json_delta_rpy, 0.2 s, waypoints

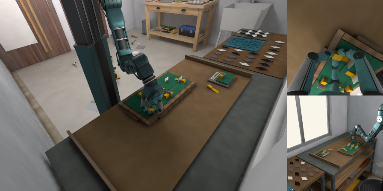R 393 -367 55, 0 -2 -100, -88 48 -1, 14, tips 0 -11 151, 15 9 151, -15 8 151. Base. Camera 521 -842 563, -26 72 -64, 96 28 -7

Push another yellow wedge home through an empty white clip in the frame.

{"arm": {"position": {"x": -4.6, "y": 2.1, "z": -1.1}, "rotation": {"roll": 0.4, "pitch": 0.6, "yaw": 0.5}, "grip": 0.00, "thumb": {"thumb_x": 0.0, "thumb_y": 18.0, "thumb_z": -10.2}, "index": {"index_x": -28.0, "index_y": -12.0, "index_z": -19.0}, "middle": {"middle_x": 28.0, "middle_y": -13.0, "middle_z": -20.0}}}
